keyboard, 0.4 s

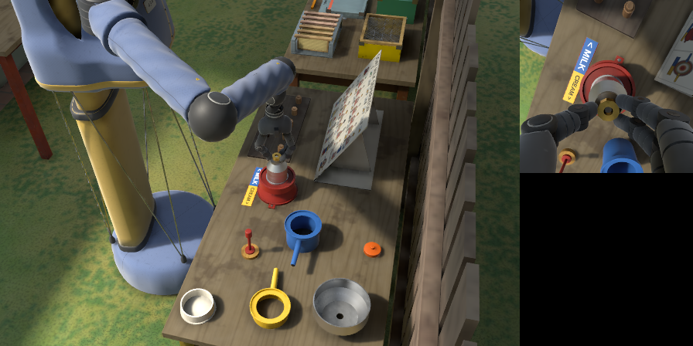R 3 1332 1425, 0 100 0, 99 0 10, 22, tips 0 -23 177, 15 22 178, -15 21 177. Base. Camera 1507, -3 71 71, 100 4 0

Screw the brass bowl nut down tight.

> d1 f1 s1 q26 z9 thumb 0 -4 1 index 0 5 0 middle 0 5 0
